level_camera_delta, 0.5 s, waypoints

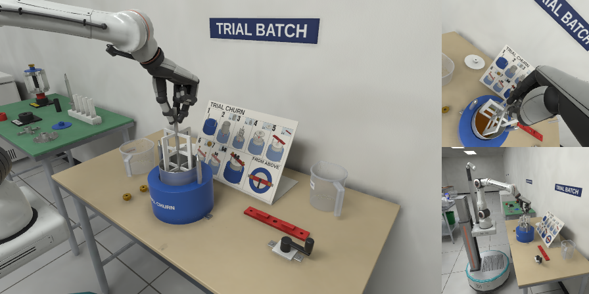R -150 312 857, -1 100 0, 60 1 80, 0, tips 22 53 177, 34 76 178, 9 74 178, -14 60 82, -31 59 75. Base. Camera 641, -1 44 90, 100 3 0

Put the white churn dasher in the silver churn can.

R499570499500502500499t500507498i499497499m500496498r500500501l501500500 B500500500
